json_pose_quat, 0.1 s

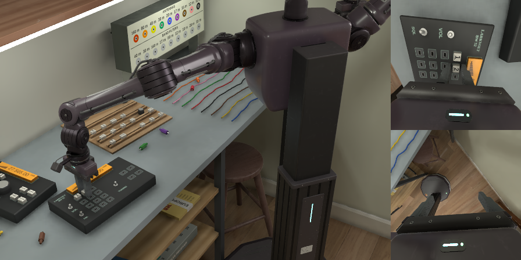R 326 -393 330, 0 0 -100, 0 -100 0, 110. L 28 719 55, 0 1 -100, 84 54 0, 25. Base. Camera -1244 736 1038, 81 -25 -53, -31 -95 -3
{"right": {"position": [0.326, -0.393, 0.330], "rotation": [0.000, 1.000, 0.000, -0.001], "gripper": 0.110}, "left": {"position": [0.028, 0.719, 0.055], "rotation": [0.004, -0.481, -0.877, -0.003], "gripper": 0.025}, "base": [0.000, 0.000, 0.000]}

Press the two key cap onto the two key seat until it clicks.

{"right": {"position": [0.326, -0.393, 0.329], "rotation": [-0.001, 1.000, 0.000, -0.001]}, "left": {"rotation": [0.004, -0.481, -0.877, -0.002], "gripper": 0.030}}
